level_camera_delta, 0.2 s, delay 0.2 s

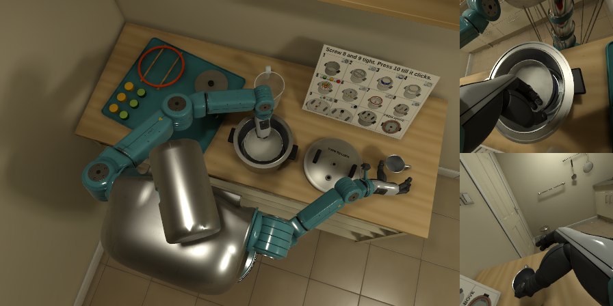R 528 1239 312, 55 45 71, 79 0 -61, 92, tips 15 -7 124, 21 101 125, 4 100 125. L 45 1262 508, -14 88 45, -27 -47 84, 16, tips 15 -31 124, 21 -62 125, 4 -63 125. Base. Camera 1395, -5 95 30, 100 5 0

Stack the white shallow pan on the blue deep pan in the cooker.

R500500500500500500501t500499500i500500500m500500500 L500527502500500500501t500500500i500500500m500500500 B500500500
